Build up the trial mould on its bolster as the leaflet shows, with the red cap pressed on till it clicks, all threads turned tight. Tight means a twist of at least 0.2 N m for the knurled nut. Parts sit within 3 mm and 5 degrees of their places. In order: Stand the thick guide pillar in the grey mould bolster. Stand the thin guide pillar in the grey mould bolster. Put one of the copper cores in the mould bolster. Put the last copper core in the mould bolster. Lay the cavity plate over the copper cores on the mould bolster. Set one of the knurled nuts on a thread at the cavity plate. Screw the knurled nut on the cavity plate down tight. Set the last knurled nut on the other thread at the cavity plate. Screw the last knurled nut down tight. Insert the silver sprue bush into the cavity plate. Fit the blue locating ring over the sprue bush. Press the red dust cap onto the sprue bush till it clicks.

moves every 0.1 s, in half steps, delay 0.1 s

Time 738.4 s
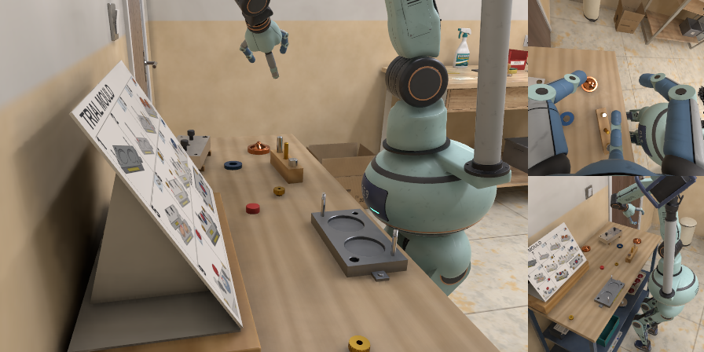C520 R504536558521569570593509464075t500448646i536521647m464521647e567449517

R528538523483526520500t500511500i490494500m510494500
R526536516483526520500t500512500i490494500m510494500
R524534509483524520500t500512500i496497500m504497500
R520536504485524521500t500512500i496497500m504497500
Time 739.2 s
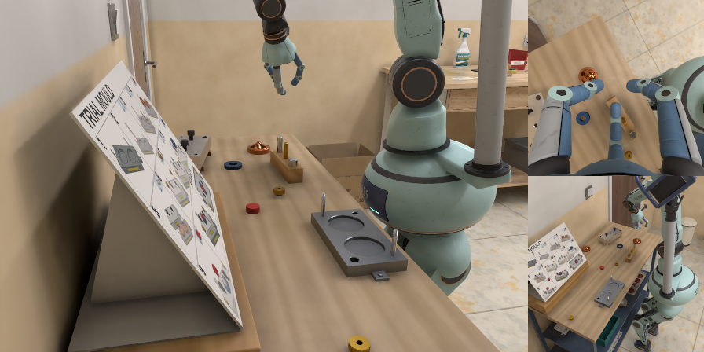C520 R513552560517589543567522429029t500473645i518510644m482510644e574448519

R506528487486524523500t500513496i488493494m512493494
R502526486486524523500t500496503i511507505m489507505
R500522484488524524500
R498520483488524524500
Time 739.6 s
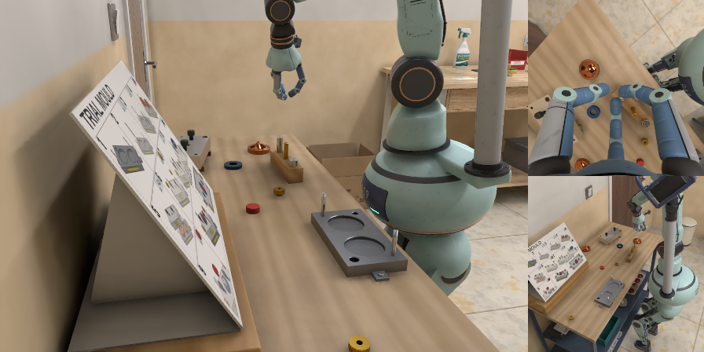C520 R513558557507594532548525416026t500477646i517510645m483510645e577447518

R497518482488522524500i505503502m495503502
R494514482488524524500
R494514482489526522500
R491516482488526521500
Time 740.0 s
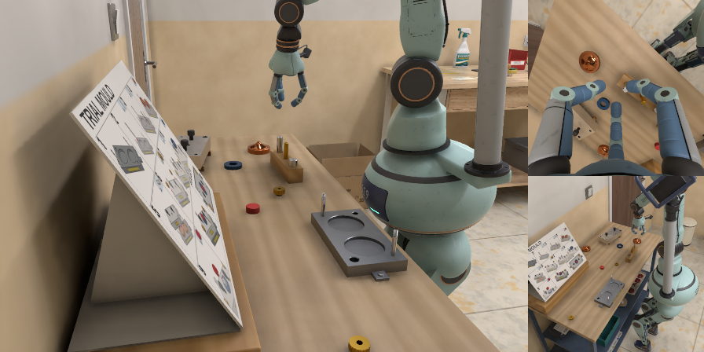C520 R512562553496597524527524407035t500474647i522513647m478513647e580447517

R491520482486526520500
R490526484484526516500
R490530484483526512500
R490540484479526501500
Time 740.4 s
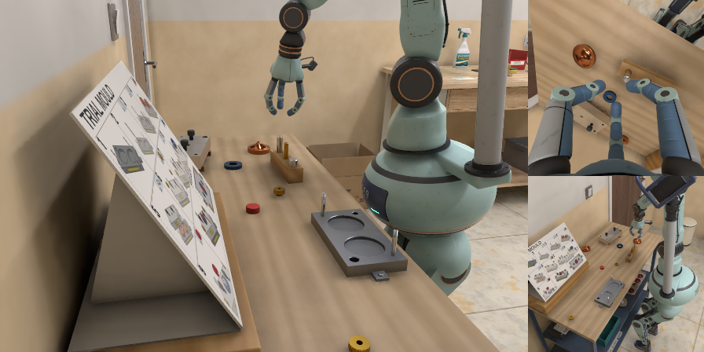C520 R509567549488598514505515401035t500474647i522513647m478513647e578447518

R492548488478522492500
R492546494482512485500
R495536496486506483500
R498520499491502490500
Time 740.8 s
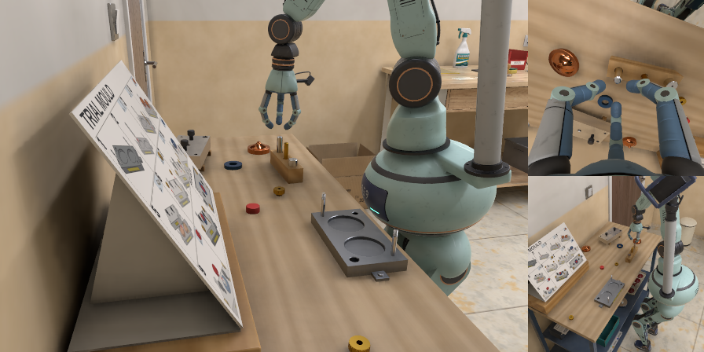C520 R508577547498600502494501400035t500474647i522513647m478513647e565450523

hold
R500500500500500500500
hold
R500500500
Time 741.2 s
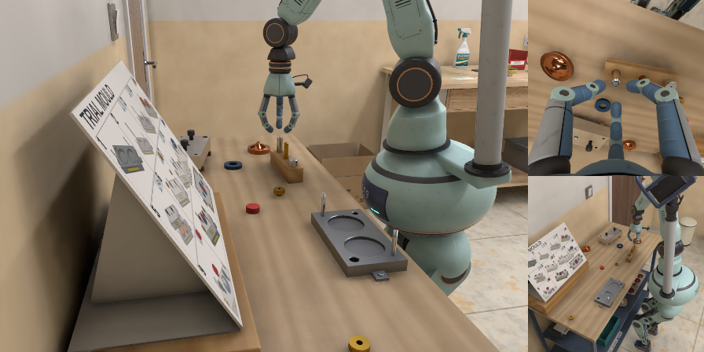C520 R508578546500600500494500400035t500474647i522513647m478513647e563450523

R500502500t500505500i496497500m504497500
R503512500
R504526501t500505500i496497500m504497500
R503536503t500505500i495497500m505497500
R503538503t500505500i495498500m505498500
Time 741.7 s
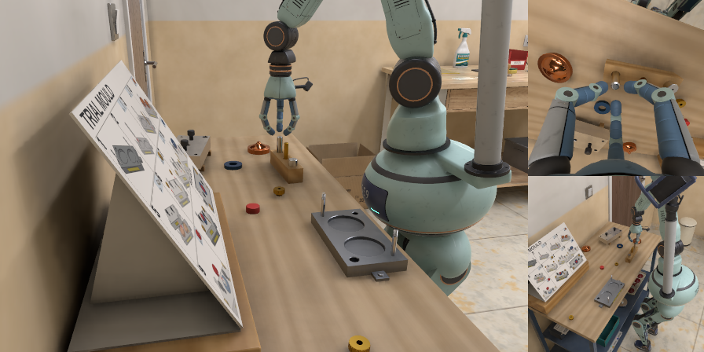C520 R509581547500600500494500400027t500479647i519511647m481511647e561451524

R502532501t500505500i495497500m505497500
R500522500t500505500i495497500m505497500
R500512500t500505500i495497500m505497500
Rt500505500i495497500m505497500
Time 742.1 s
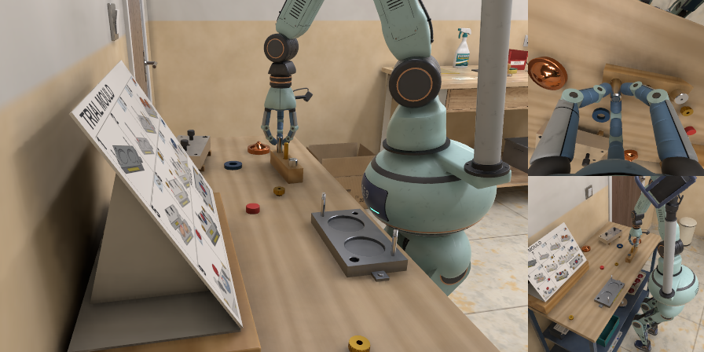C520 R509588547500600500494500400014t500485647i513508647m487507647e555453526

Rt500505497i493496496m506496496
Rt500513492i482490488m517490488
Rt500521486i473484478m526485479
Rt500523486i472484478m528485478
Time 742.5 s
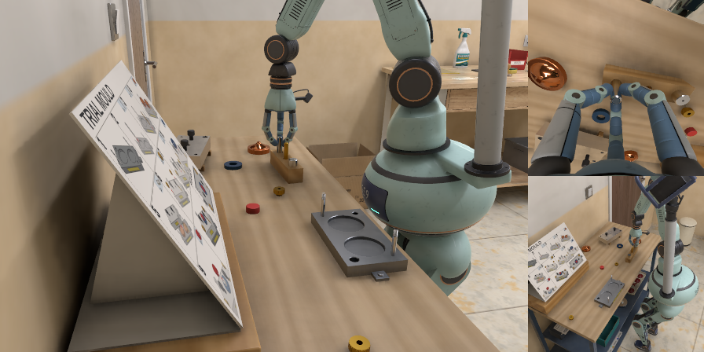C520 R509588547500600500494500400010t500487646i511507647m489506646e555454526

Rt500522487m527485479
hold
R500494500
R500470500
R501444498
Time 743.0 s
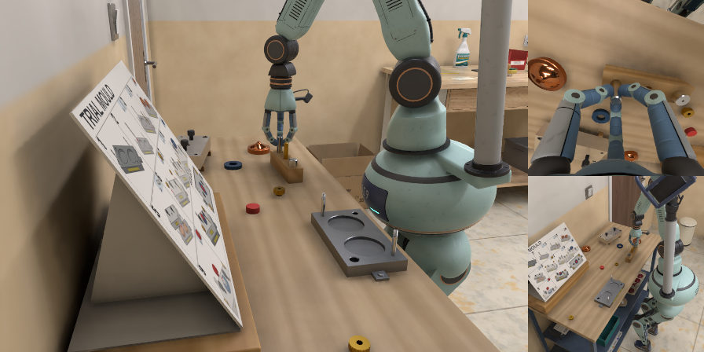C520 R509587547500600500494500400009t500487646i511507646m489506646e557453526

R501424496
R505418488502502501500
R509418461503506505500i474483478
R515426429504510511500
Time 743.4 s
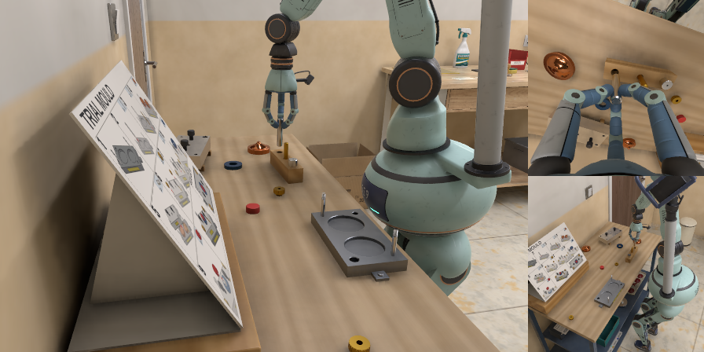C520 R510570545499600501493501400009t500487646i511507646m489506646e573448519

R521444406502512517500
R524466395499512517500
R525482388492512516500
R524492387487512515500
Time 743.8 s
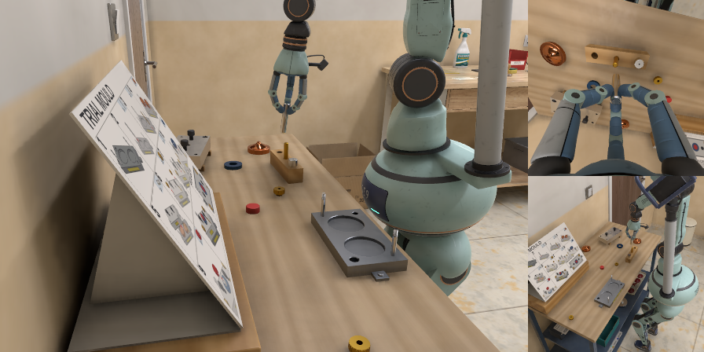C520 R514559524487599503484501401009t500487646i511507646m489506646e595446518

R524500387484514510500
R524504387479514506500
R522508386477514502500
R523512384478514498500
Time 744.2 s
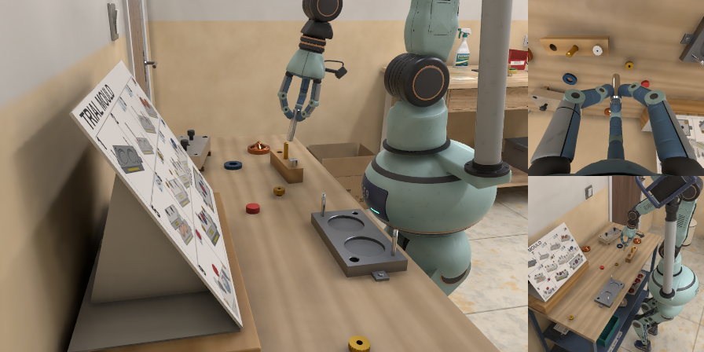C520 R519559499479598494474488404009t500487646i511507646m489506646e599446525

R525514383478514495500
R523514384478514495500
R523516384480514493500
R523518384482514490500
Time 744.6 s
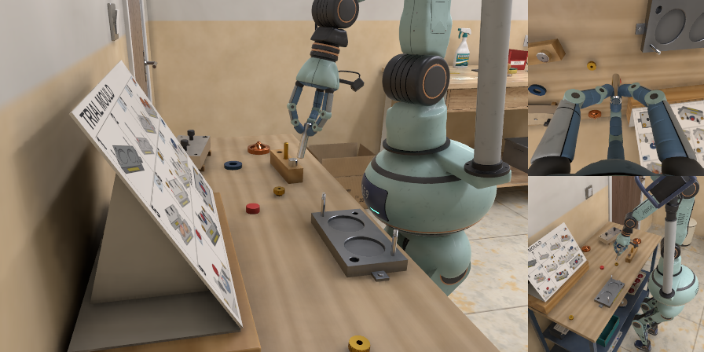C520 R524562474480596483463476410009t500487646i511507646m489506646e588446525

R521518387487514487500
R522520383493514484500
R522522383503514481500
R523522381511514481500
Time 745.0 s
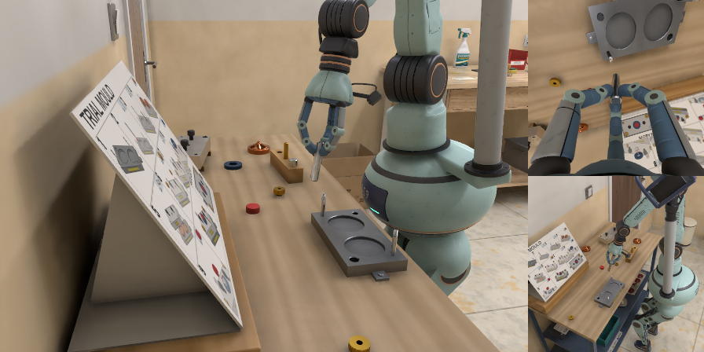C520 R529566449487597479451475416009t500487646i511507646m489506646e574448513

R522524380517512483500
R522528383520512485500i474482479m527486480
R522536386520512488500
R519542399516508493500
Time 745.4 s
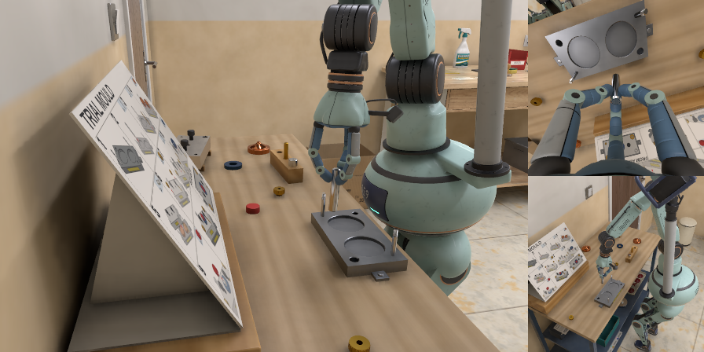C520 R534571424498600494441494420009t500487646i511507646m489506646e563457488

R513546428508506496500
R508544462501504498500
R504528485
hold
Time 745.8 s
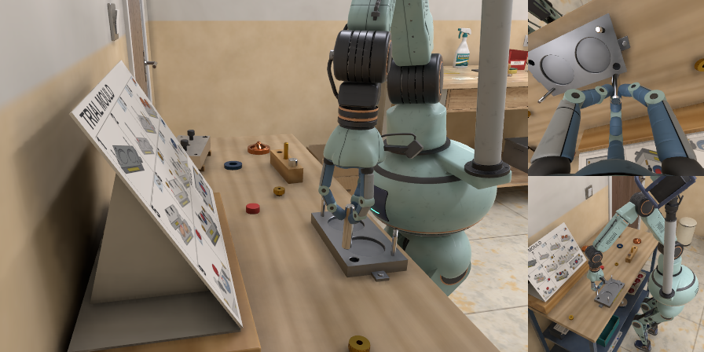C520 R537581411500600501437501422009t500487646i511506646m489506646e560464475

hold
hold
R509502502
R516506503
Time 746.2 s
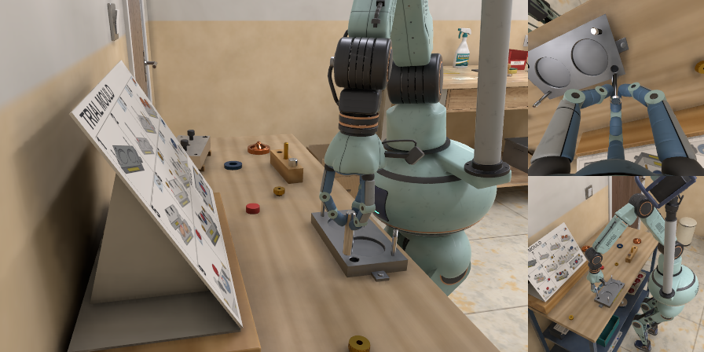C520 R537582411500600500437500422009t500487646i511506646m489506646e560464475

R514510502
R509512502500500497500
R504516501
R500518500
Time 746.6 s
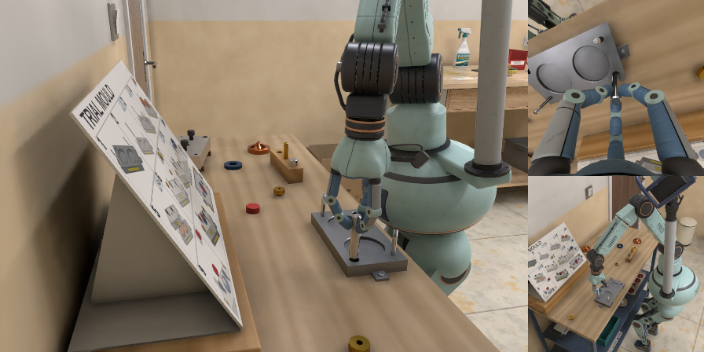C520 R540584411501600500437501422009t500487646i511506646m489506646e560465474

R500520500
R500524500
R500516500
hold
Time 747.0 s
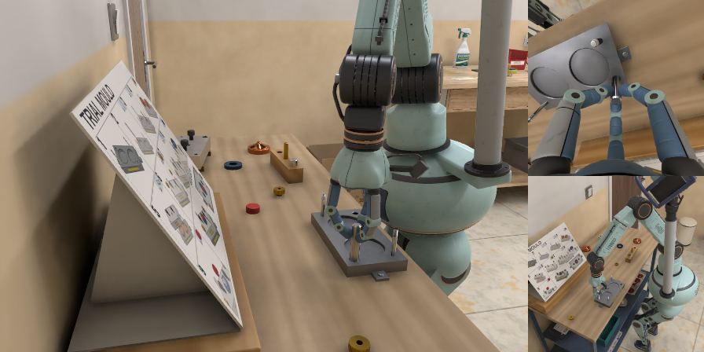C520 R540589411501600500437501422009t500487646i511506646m489506646e559466472

R500500500
hold
Rt500517491i480485485m521489486
Rt500506497i493495496m508496496
Rt500499500i501500500m499500500
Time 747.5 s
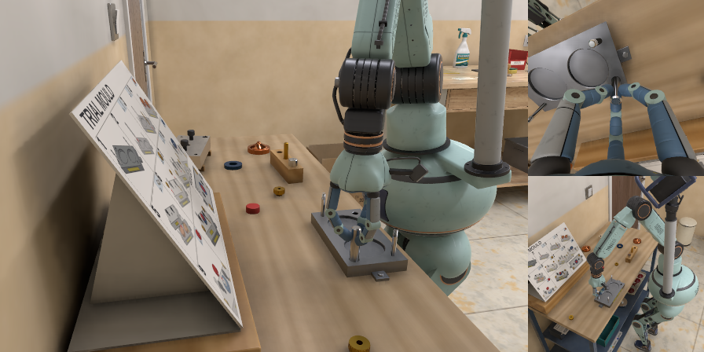C520 R540589411501600500437501422009t500487646i511506646m489506646e559466472

Rt500497500i502502500m497501500
Rt500495500i504502500m496502500
R500502500502498501500t500490500i509505500m491505500
R500496500m492505500
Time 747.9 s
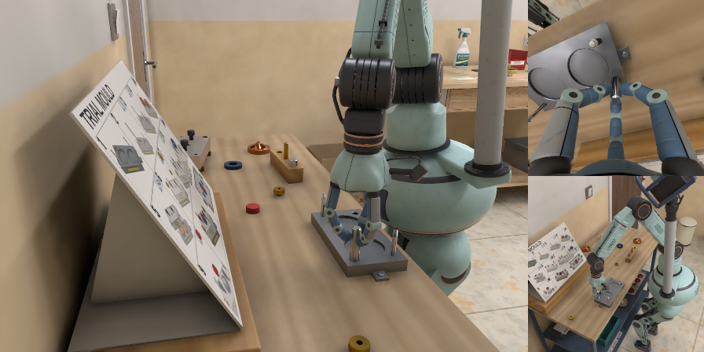C520 R540589411501600500437501422017t500483646i515508647m486508646e559466472

R500472500500500500500t500495500i505503500
R499448504498502499500
R496442523497504500500
R489446548496506502500
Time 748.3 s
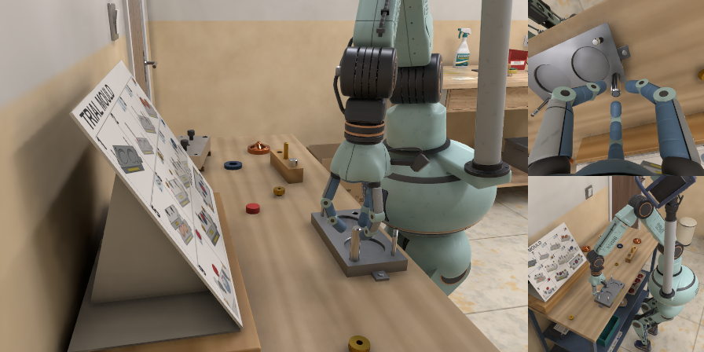C520 R540581412501600499437500422032t500476646i521512647m479512646e561462478

R483464580486508504500
R480480603478512508500
R478490614474514510500
R478494617474514512500
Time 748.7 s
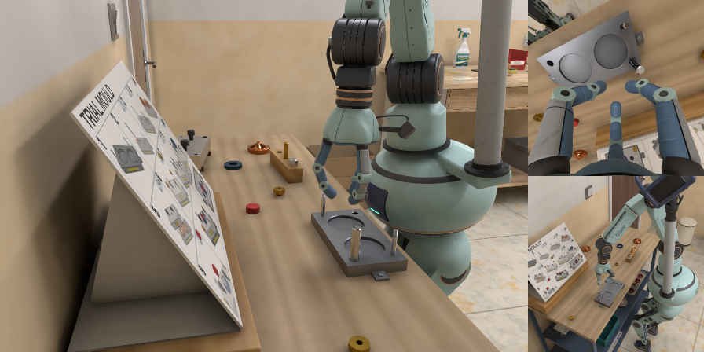C520 R535574430496599487432488428032t500476646i521512647m479512646e567452499

R478496617481516510500
R478496614492518506500
R475496615503520503500
R475498612513520497500
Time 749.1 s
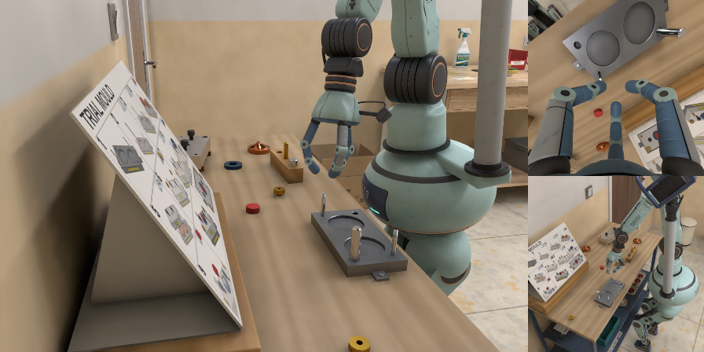C520 R530573455488596476424475439032t500476646i521512647m479512646e577447516

R475500609516520493500
R473500610518520491500
R472500612518520491500
R472500612516520490500
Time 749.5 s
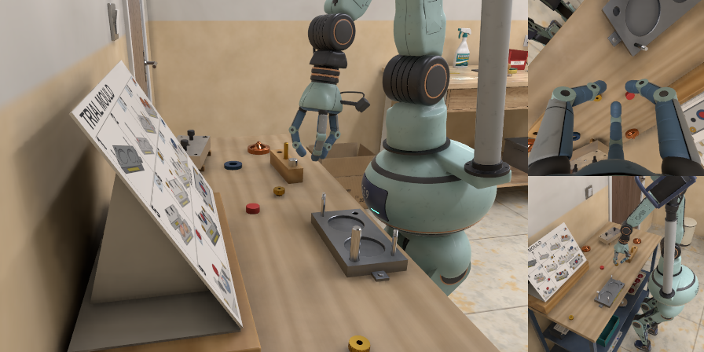C520 R525573480490599487415484449032t500476646i521512647m479512646e582446520

R474500613516520490500
R474502613515518492500
R472502612512516492500
R472504612508516494500
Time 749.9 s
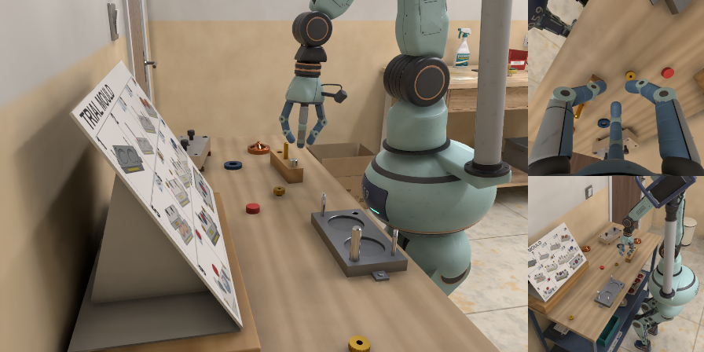C520 R520573505495600497408495461032t500476646i521512647m479512646e580447518

R473508610505514494500
R474514606504512495500
R482524578504508495500
R487530547503504497500
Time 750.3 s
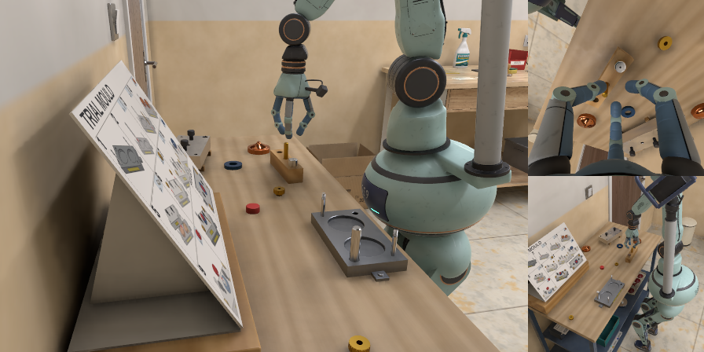C520 R515576528499600499405499470032t500476646i521512647m479512646e572448519

R492522522503502500500
hold
hold
hold
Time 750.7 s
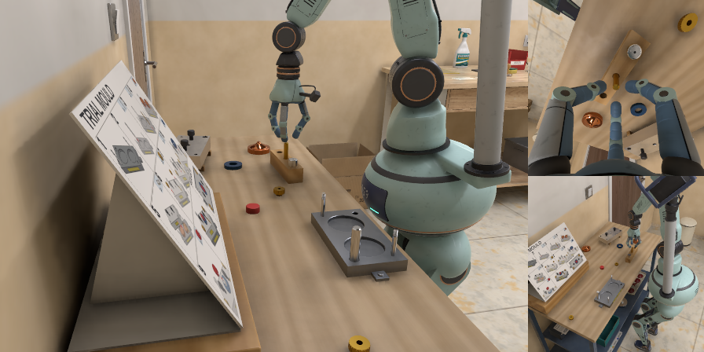C520 R514579532500600500404500472032t500476646i521512647m479512646e568449520

R497512500t500504500i496498500m503498500
R497524500
R499530502t500504500i496497500m503498500
R500532500t500504500i496497500m504498500
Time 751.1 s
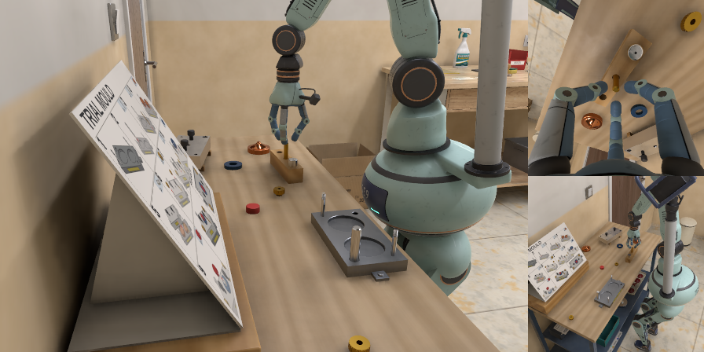C520 R513583533500600500404500472026t500479646i518511647m481511646e564450521

R500528500t500504500i496497500
R500520500t500504500i495498500m504498500
R500510500t500504500i495498500m504498500
Rt500504500i495498500m504498500
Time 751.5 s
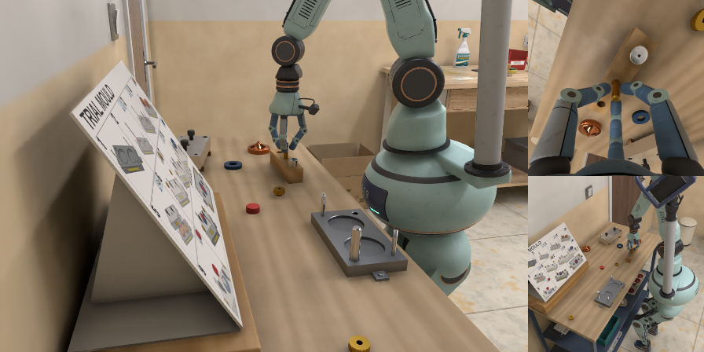C520 R513588533500600500404500472017t500484646i513508647m485509646e559452521

Rt500504500i495497499m504498500
Rt500504500i495497499m504498500
Rt500502500i499499500m504498500
Rt500504498i495497497m505497497
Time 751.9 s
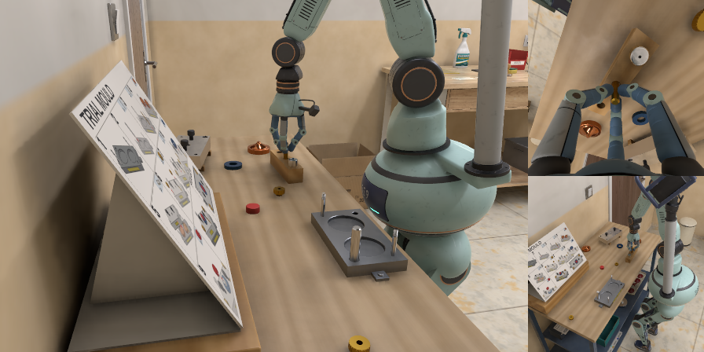C520 R513588533500600500404500472009t500487647i510506647m488507647e559452521

Rt500512493i484490489m515491490
Rt500516491i479487485m520488486
R500494500m519489487
R500472500i480489486
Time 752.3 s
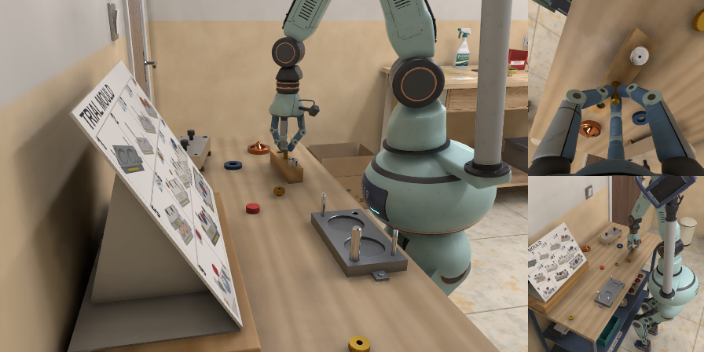C520 R513588533500600500404500471006t500489646i508505646m490506646e560451521

R500446500
R500430500
R504426493t500517490i478487484m521487485
R515434466500504503500t500519488i476486481m523486482
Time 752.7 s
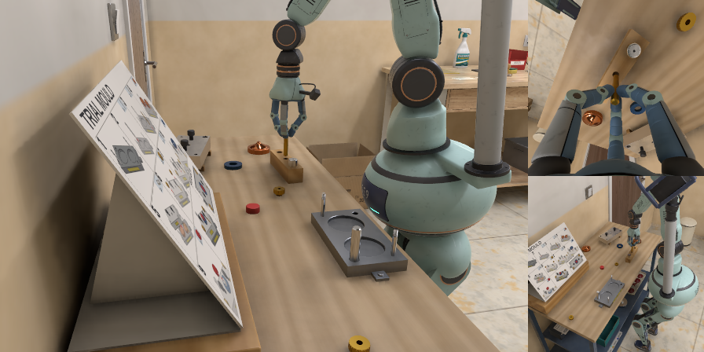C520 R513574532499600500404499472006t500489646i508505646m490506646e573448519

R531444437502506507500t500521487i474485479m525485480
R542464415501508508500
R548484405497510503500
R547498399495510496500
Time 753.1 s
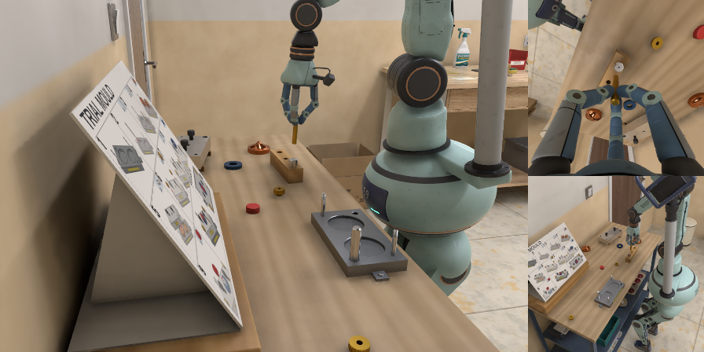C520 R522565515495600502403495477005t500489646i508505646m490506645e591446519

R547506396494510492500
R547510399492510491500
R549512397493512489500
R547516399492512491500
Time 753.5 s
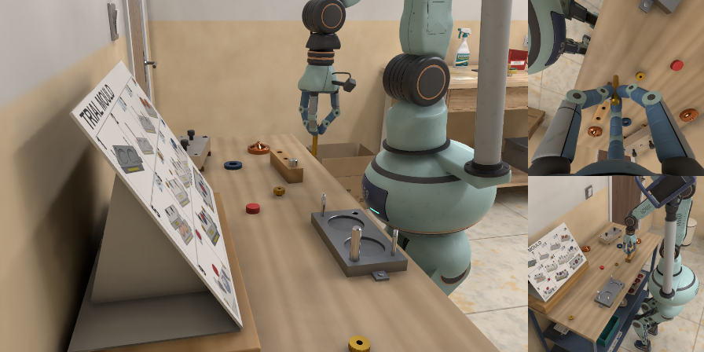C520 R532567492500600499401500486005t500489646i508505646m490506645e590446523

R546518398492512494500
R547520399497512497500
R547526399500510500500
R546536401502508501500
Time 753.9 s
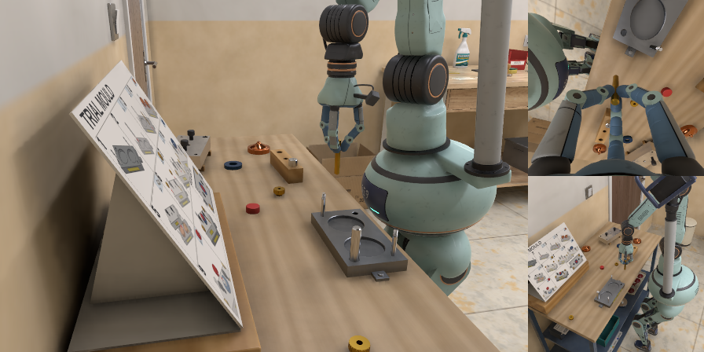C520 R542571470501600498400501494005t500489646i508505646m490506645e580447520

R543542411503508503500
R531548437502506501500
R516548469
R505532488
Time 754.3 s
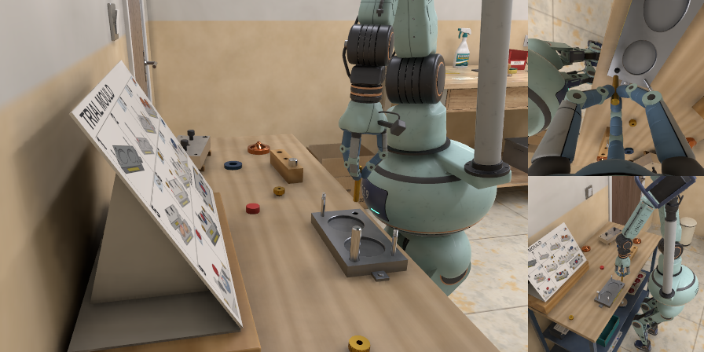C520 R549581457500600500400500498005t500489646i508505646m490506645e571449506

R501512498500500500500
hold
hold
R496504499501500498500
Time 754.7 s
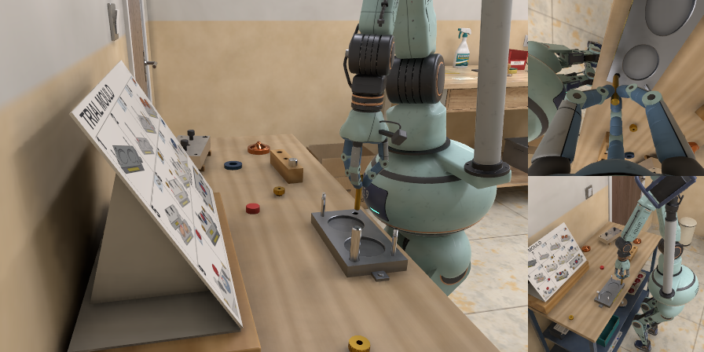C520 R549582457500600500400500498005t500489646i508505646m490506645e570450505

R493510496
R494514498501500498500
R497518500
R500522500
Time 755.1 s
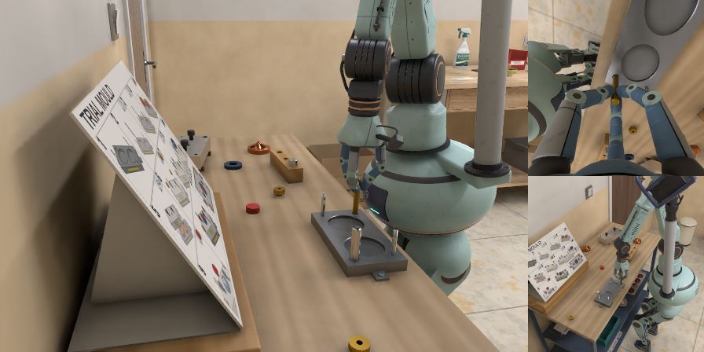C520 R548586456501600501400501498005t500489646i508505646m490506645e568451501

R500524500
R500516500
hold
hold
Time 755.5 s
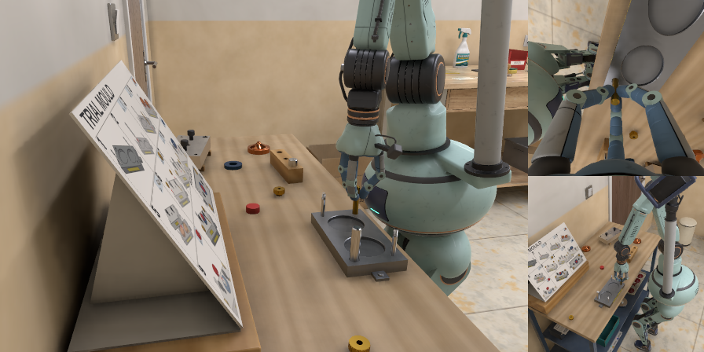C520 R548589456501600501400501498005t500489646i508505646m490506645e566452498

Rt500516490i480488485m519487486
Rt500506497i493496496m507495496
Rt500499500i501500500m499500500
Rt500497500i503502500m498502500
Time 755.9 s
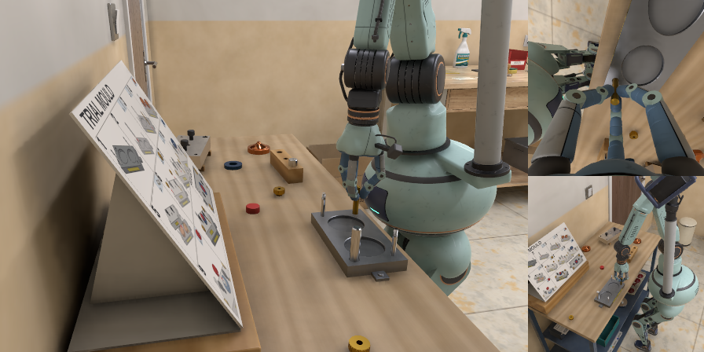C520 R548589456501600501400501498007t500488646i509505646m489506646e566452498

R500500500502498501500t500495500i504502500m496503500
R500496500t500482500i517510500m485509500
R500474500500500500500t500472500i526515500m474514500
R499450504498502499500t500466500i532519500m469517500
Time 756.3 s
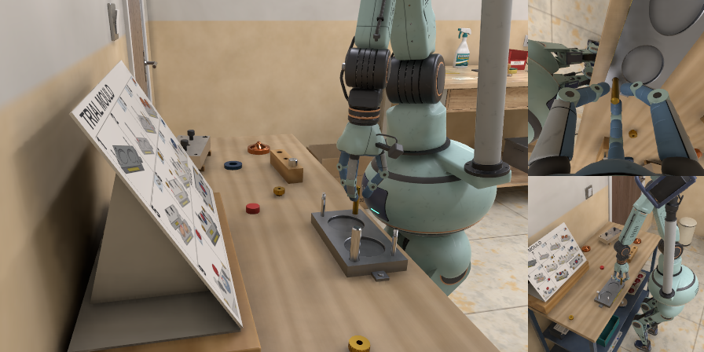C520 R548586456500600502400500497039t500471646i523513646m477514646e568451500

R491440524498504499500i523513500m478513500
R480444546
R467462574498504499500t500496500m495503500
R456480596497504497500i502501500
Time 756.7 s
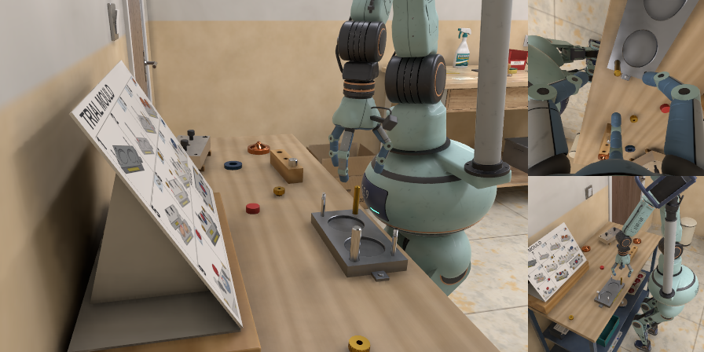C520 R544575466501600500400501500088t500447646i545526646m455526646e576447515

R453494604498504499500
R454502605499506502500
R454504605500506503500
R453506604503506503500
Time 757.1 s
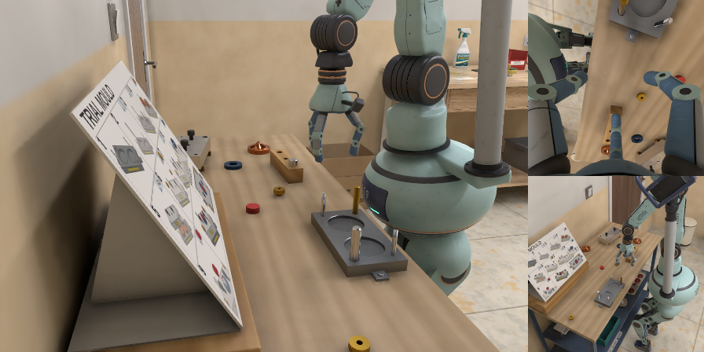C520 R534574489502600497400502504089t500447646i545526647m454527646e583446520

R453508604506508502500
R452508605509508502500
R453510604509508505500
R453512607509508508500
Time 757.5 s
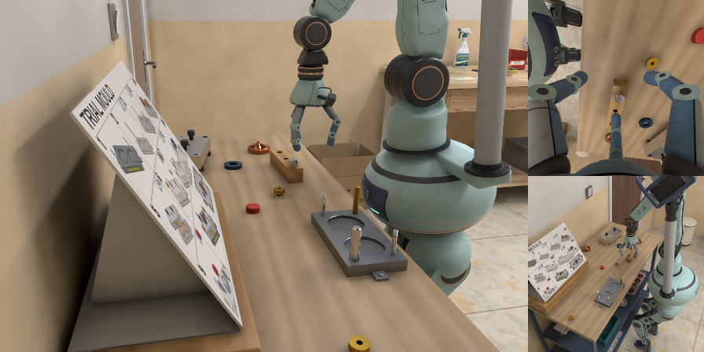C520 R523576512500600500400500509089t500447646i545526647m454527646e580447518

R453512607511508512500
R453512607513506519500
R453512607512506520500
R454514605509508518500
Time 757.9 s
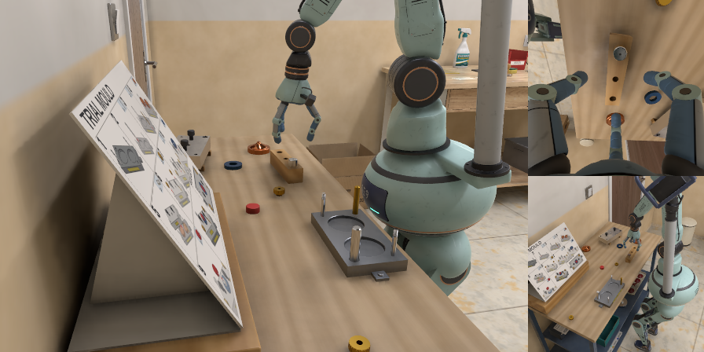C520 R513578535489599506402488514089t500447646i545526647m454527646e573448519

R452516605506508508500
R452518608503506500500
R452520605498506490500
R450524607493506484500
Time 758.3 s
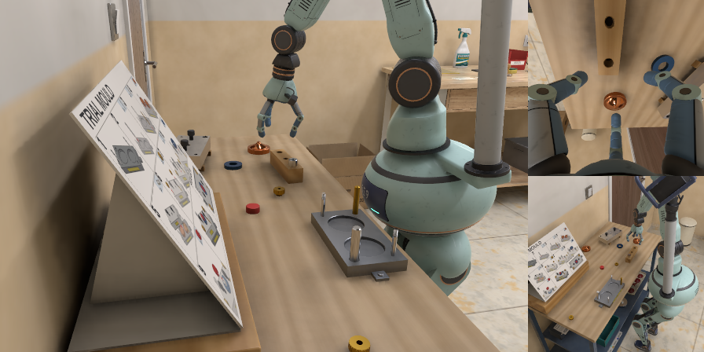C520 R503582558489599507403488519089t500447646i545526647m454527646e559452527

R452530605490506484500
R456536596490504487500
R469542565494504492500
R483546536
